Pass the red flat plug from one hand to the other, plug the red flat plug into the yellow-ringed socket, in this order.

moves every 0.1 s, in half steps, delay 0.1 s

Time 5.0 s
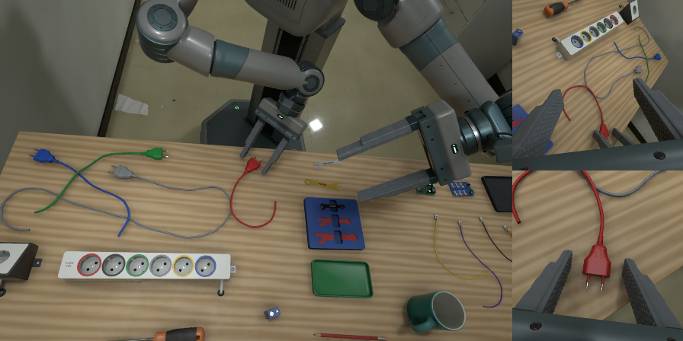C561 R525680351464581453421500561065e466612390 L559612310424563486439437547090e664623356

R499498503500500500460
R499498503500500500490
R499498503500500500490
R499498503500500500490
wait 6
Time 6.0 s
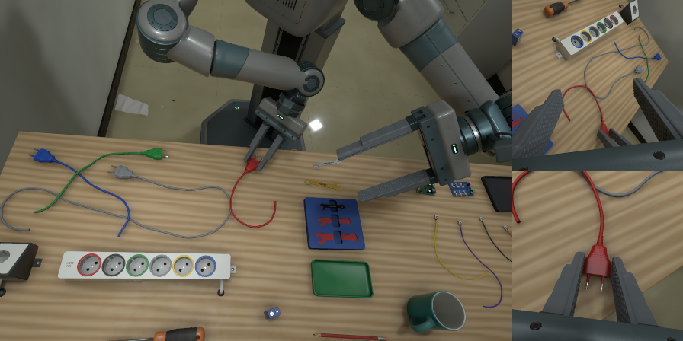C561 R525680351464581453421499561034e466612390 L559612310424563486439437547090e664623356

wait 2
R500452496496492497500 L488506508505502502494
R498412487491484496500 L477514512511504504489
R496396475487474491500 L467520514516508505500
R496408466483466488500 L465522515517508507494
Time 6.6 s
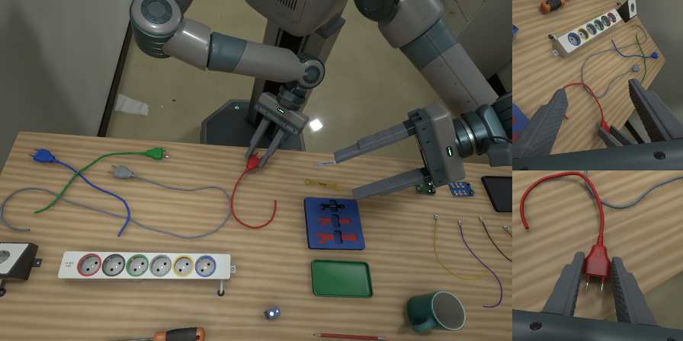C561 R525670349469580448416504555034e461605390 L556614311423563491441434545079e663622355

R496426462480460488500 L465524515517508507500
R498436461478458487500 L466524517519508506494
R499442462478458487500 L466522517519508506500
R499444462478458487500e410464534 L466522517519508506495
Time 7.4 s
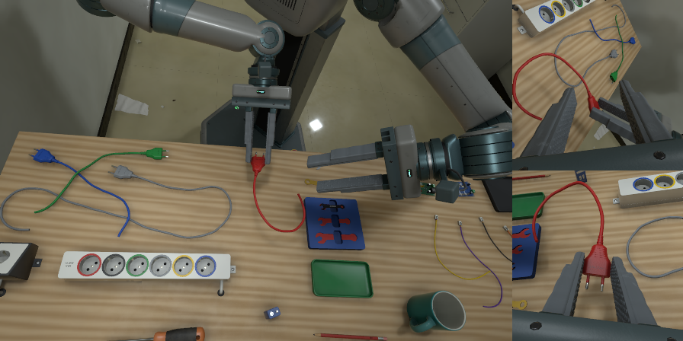C561 R524650335511566426403524507034e434593400 L544622315418557511450421535056e662620352

R499442467478458484500 L466522517519508506500
R497444468478458484500 L468522516518508504494
R497442468478458487500 L467522514517508507500
R496444470478458487500 L469520513516508505500
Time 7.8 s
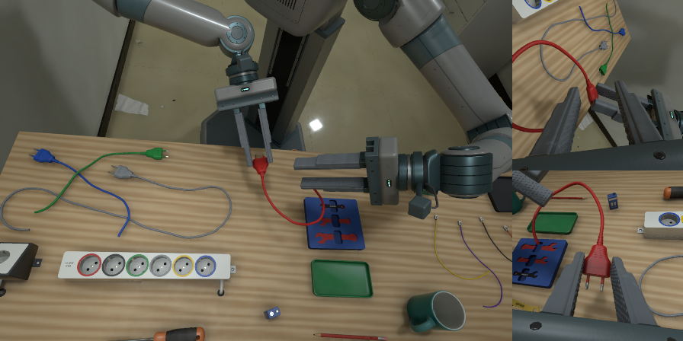C561 R524641329535555424407532481034e421590409 L538626317417552521454416529045e660619349

R496460479484470490500 L477514512512506505500
R497476490e479504520
hold
hold
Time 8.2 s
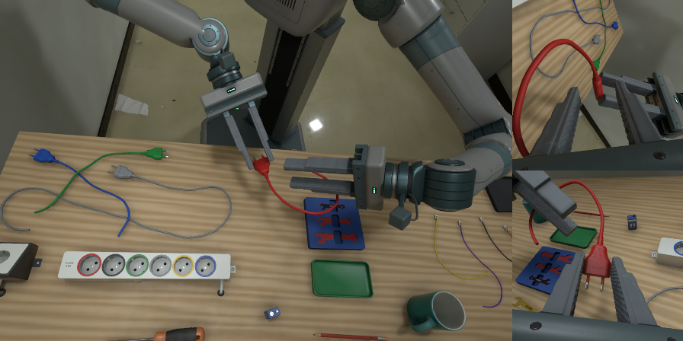C561 R523636326547548426412534466034e416590413 L535628318417549526457413525045e658620348

hold
hold
hold
hold
hold
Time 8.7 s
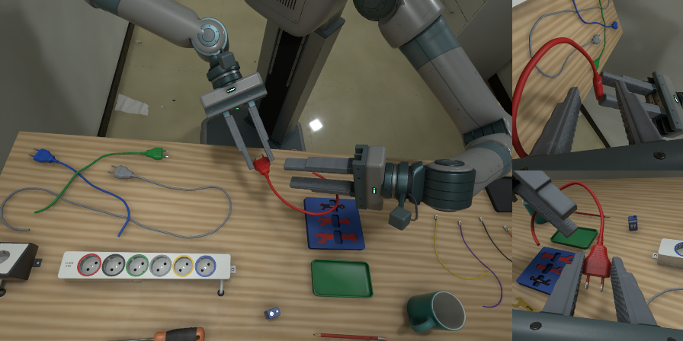C561 R523636326547548426412534467034e416590413 L535628318417549526457413525045e658620348

L499496503
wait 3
L478512509500500500495
L456524515500500500491
L443532520
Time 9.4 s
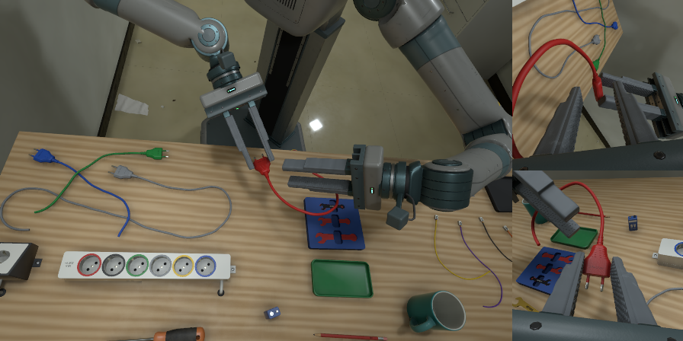C561 R524636326546548426412533467034e416590413 L532630319417549526457413525036e657620346

L442532518e471506474
L453526517
L464520514
L479510511500500500500
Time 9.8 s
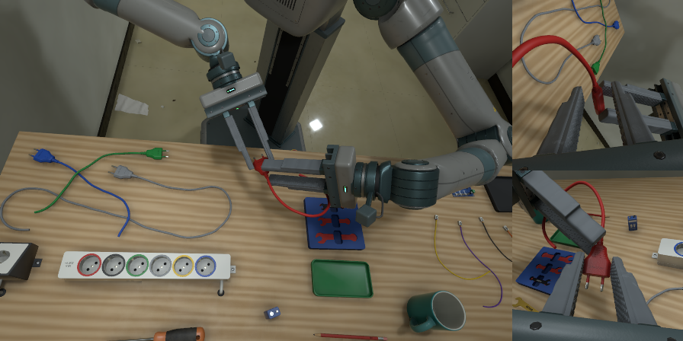C561 R523636326546548426412534467034e416590413 L524635321417549526457413525036e653621343

L489504505500500500497
hold
L499498503499500498467
hold
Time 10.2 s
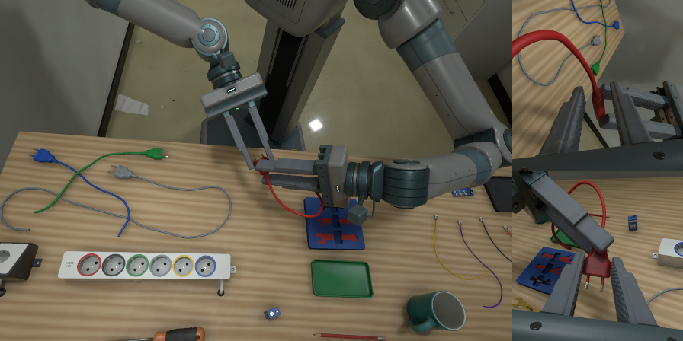C561 R523636326546548426412534467034e416590413 L523636322417549526457413525013e652622342

hold
L500498504
hold
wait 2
R501498502500500500526
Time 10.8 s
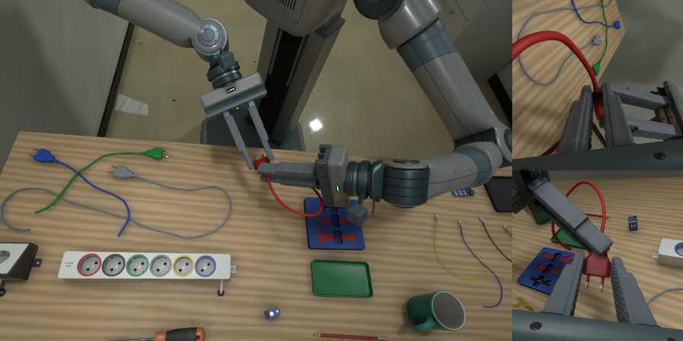C561 R523636326547548425412534466034e416591413 L523636322417549526456414525013e652622342

hold
hold
hold
R497496508
R483482529
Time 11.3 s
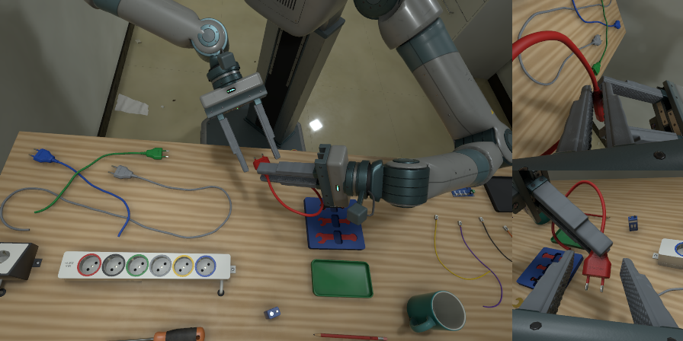C561 R524636326547548426412534467060e416591413 L523636322417550526456414525013e652622342

R467466555 L498500501497500499500
R448452580e444456557 L493508490485498496500
R434448596 L487516479471496492500
R423450601500498500500 L482522469462494488500
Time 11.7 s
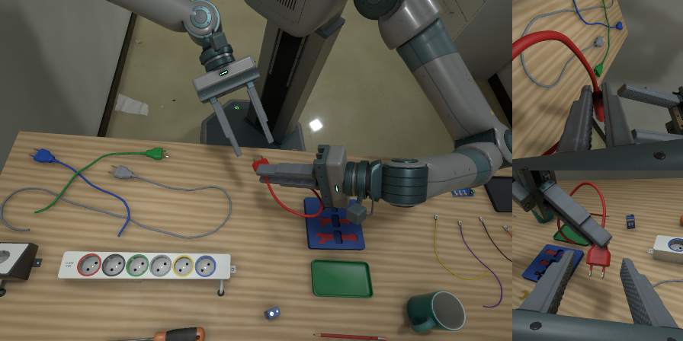C561 R516629337546548425412534467060e408586422 L522637320418553522455416531013e651621341

R422458598e426452602 L481522462457494486500
R442472572e449460577 L480524461457492486500
Re472476543 L481524462455492487500
R490498516 L483526462457492486500
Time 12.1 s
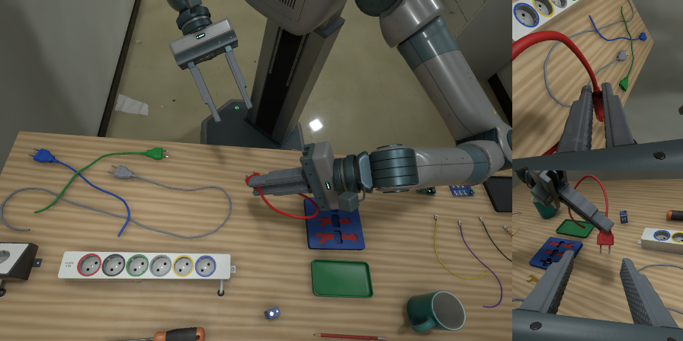C561 R506624350547547426412534466060e398580435 L518642314422563505447430548013e649619338

L482522460457492486500
L482520460457492486500
L479520463454494485500
L481520462454494485500
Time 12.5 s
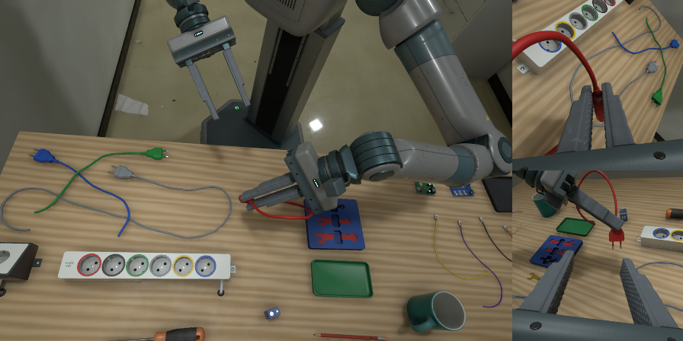C561 R506624350547548426412534466060e398580436 L515646307428568486440448561013e644622335

L479518463455494487500
L482518460457492486500
L480518461457492486500
L480516461455492487500
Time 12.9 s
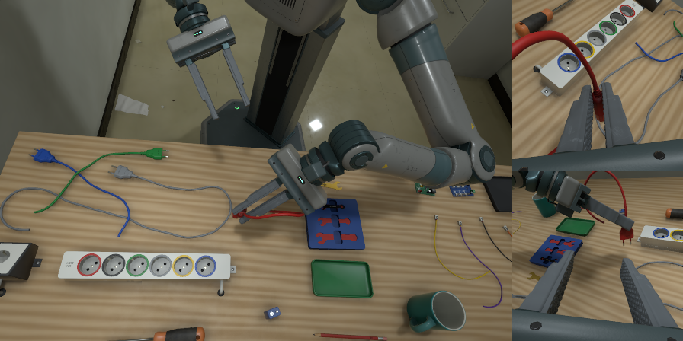C561 R506624350547548426412534466060e398580436 L512650300434568466434470569013e637628334

L481516462455492487500
L481514462455492487500
L483512466457492486500
L488508477470494488500
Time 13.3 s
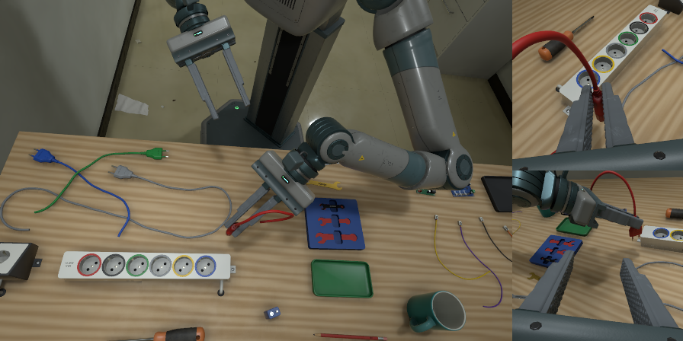C561 R506624350547548426412534466060e398580436 L509653293441561447430493571013e629636334

hold
hold
hold
L501498502
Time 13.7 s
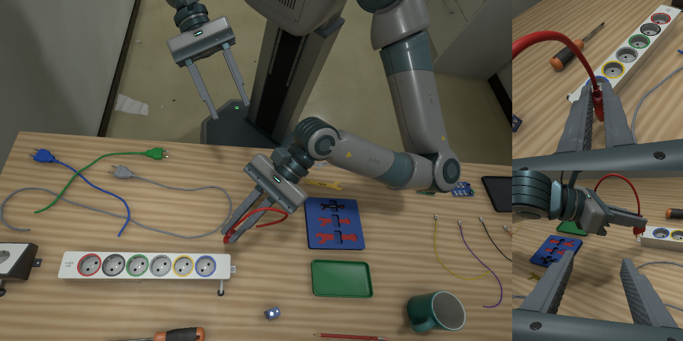C561 R506624350547548426412534466060e398580436 L508653292444559442428500570013e627638334

hold
L480500492e476516496
L446500473e437530487
L414502454498500501500e402538480
L395502443e385534477
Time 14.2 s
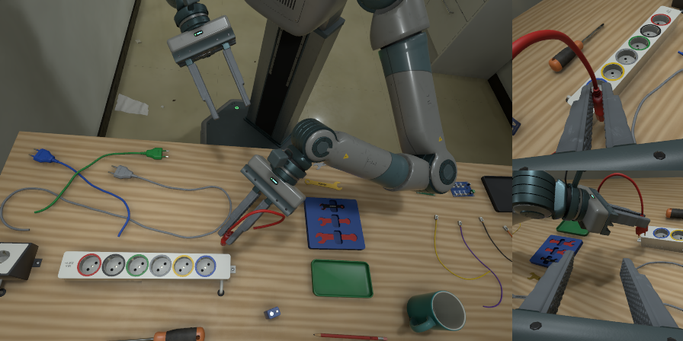C561 R506624350547548426412534466060e398580436 L503654289444559442428500570013e619642332

L399508446e392528481
L411516453
L435526468
L462536483
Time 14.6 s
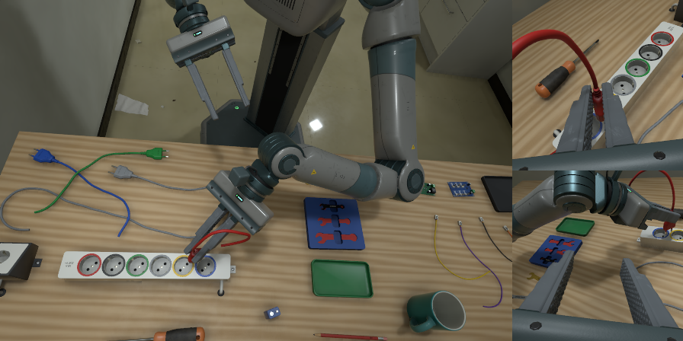C561 R506624350547548426412534466060e398580435 L487656280444559442428500570013e603646330

L484536495
L497532499
L501524502
L501518502
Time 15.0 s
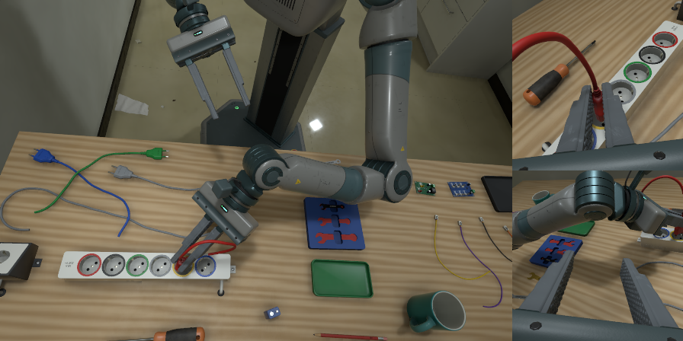C561 R506624350547548426412534466060e398580436 L484662278444559442428500570013e602648331

L499514503
hold
hold
hold
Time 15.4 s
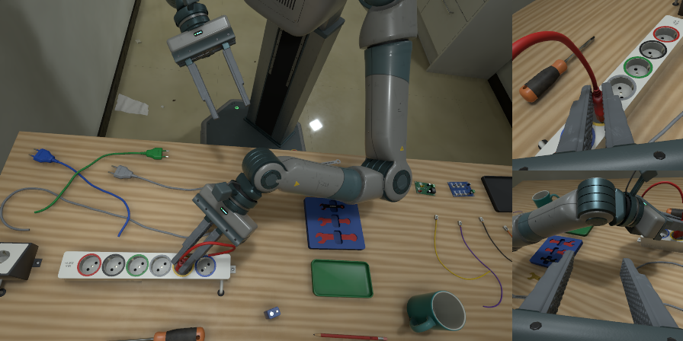C561 R506624350547548426412534466060e398580436 L484665278444559442428500570013e602649332

hold
hold
L501506502
L501514502
L501520502
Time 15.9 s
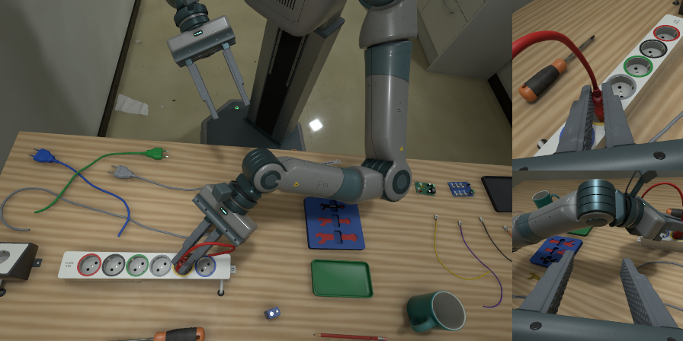C561 R506624350547548426412534466060e398580436 L484665278443558442428500570013e603649332

L499526503502500499500
L499528503
L499526503
L499526503e496512509
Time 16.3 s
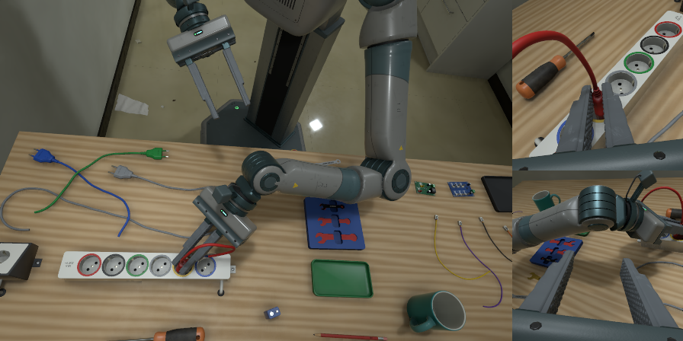C561 R506624350547548426412534466060e398580436 L484667278443558441428500569013e603650333

hold
hold
hold
L499512503
L499506503
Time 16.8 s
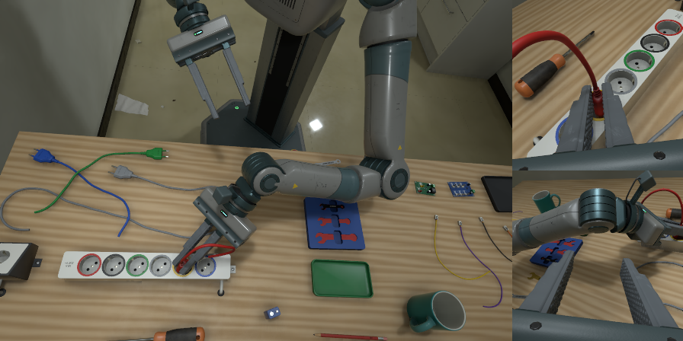C561 R506624350547548426412534466060e398580436 L484668278443558441428500569013e603651334

L499502503
L499496503
hold
L499496503500502500500
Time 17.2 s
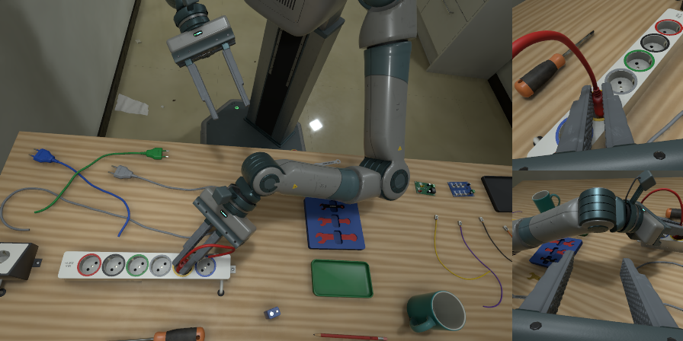C561 R506624350547548426412534466060e398580436 L484668278444559442428500569013e603650333

hold
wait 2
L499496503500500500527
hold
hold
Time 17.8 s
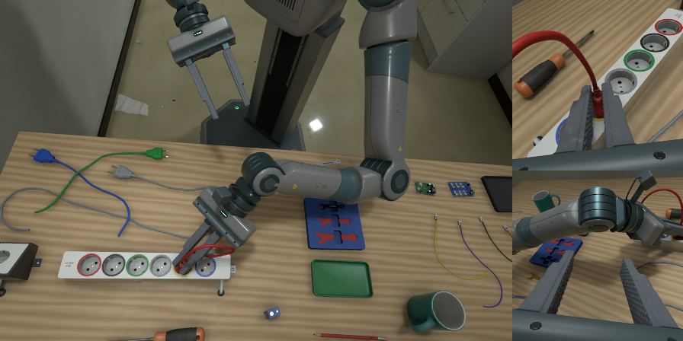C561 R506624350547548426412534466060e398580436 L484668278443559442428500570036e603650333

hold
L503492505
L517468521
L534438537
L543414546e529472486
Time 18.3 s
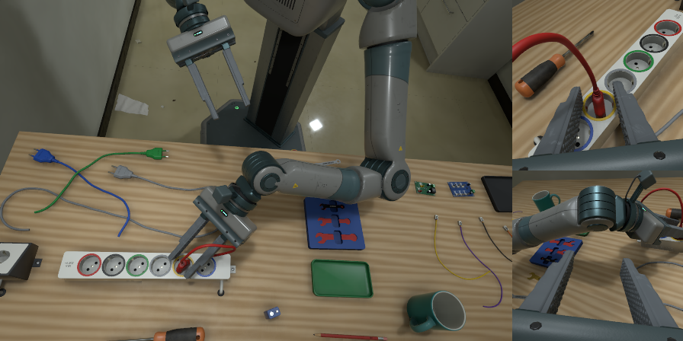C561 R506624350547548426412534466060e398580436 L485666279443559442428500570040e605649332

L543400546e524466481
L538392539e512462476
L533388535
L527386531
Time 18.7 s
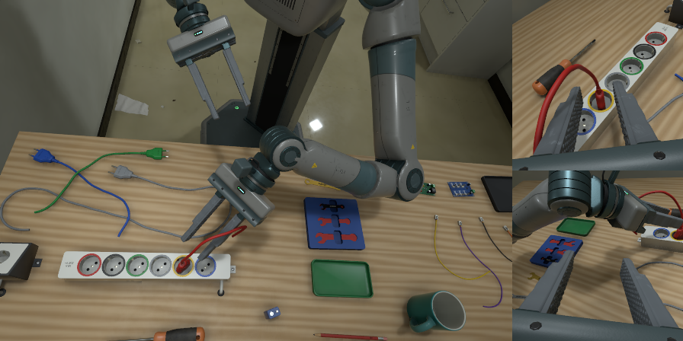C561 R506624350547548426412534466060e398580436 L492649286443558442428500570040e608643329

L526384529
L526384529e484448463
L525388528e480450465
L517420521
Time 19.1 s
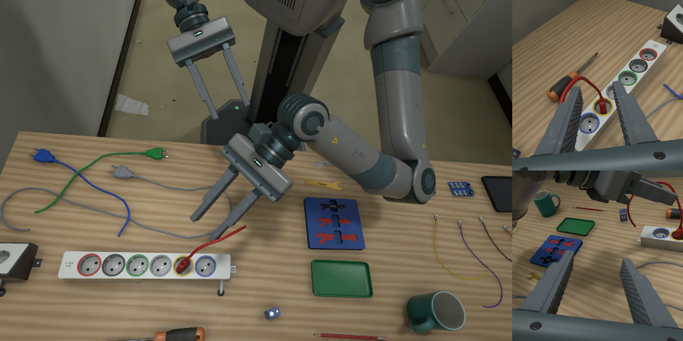C561 R506624350547548426412534466060e398580436 L497631291443558442428499570040e607634323

L509456513
hold
hold
hold
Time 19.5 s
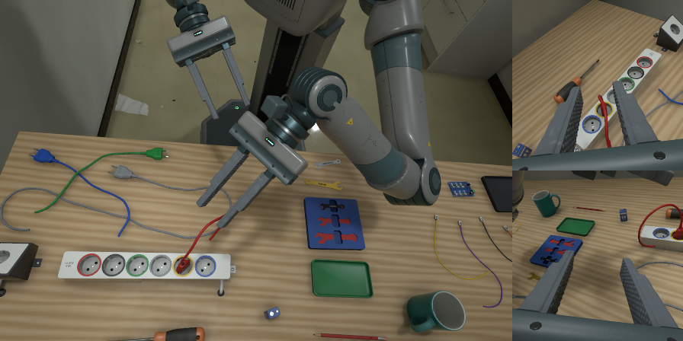C561 R506624350547548426412534466060e398580436 L498623293443559442428500570040e606631321

hold
hold
hold
hold
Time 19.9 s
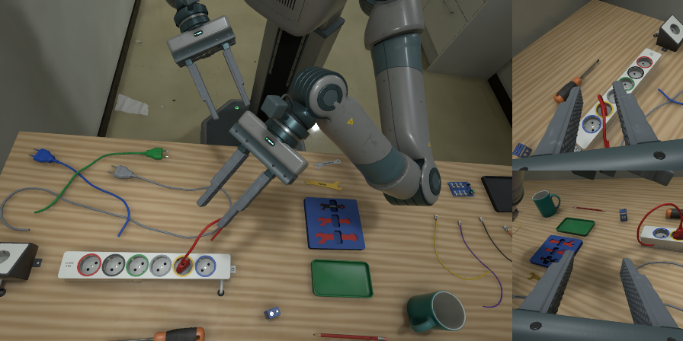C561 R506624350547548426412534466060e398580436 L498623293443559442428500570040e606631321

hold
hold
hold
hold
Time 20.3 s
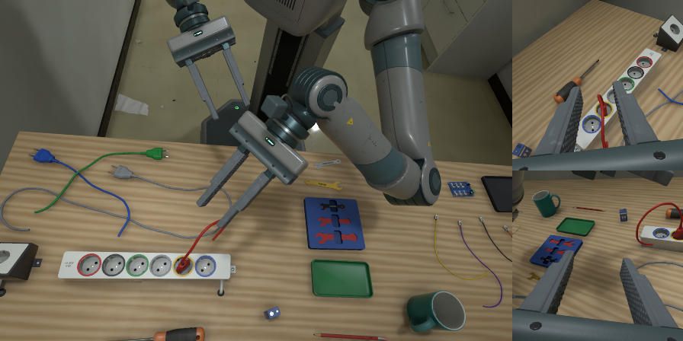C561 R506624350547548426412534466060e398580436 L498623293443559442428500570040e606631321

hold
hold
hold
hold
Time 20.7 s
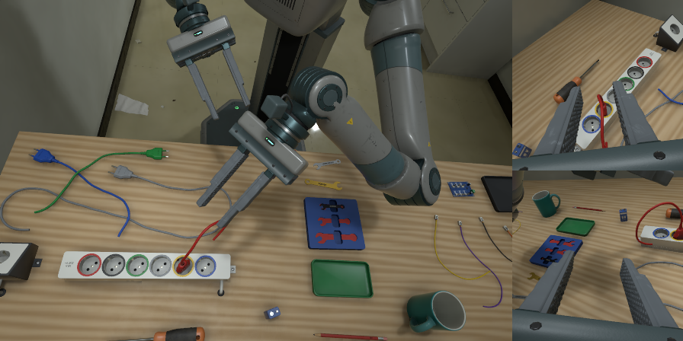C561 R506624350547548426412534466060e398580436 L498623293443559442428500570040e606631321

hold
hold
hold
hold
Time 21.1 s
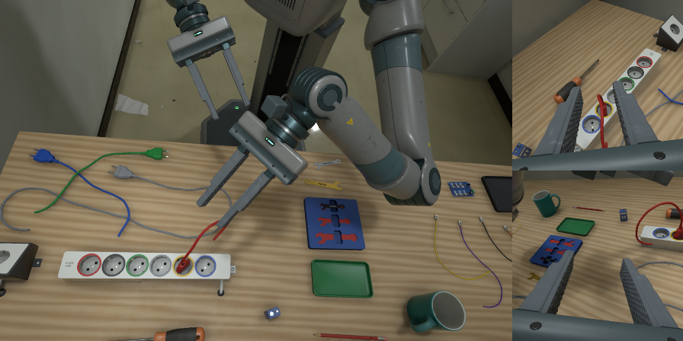C561 R506624350547548426412534466060e398580436 L498623293443559442428500570040e606631321

done
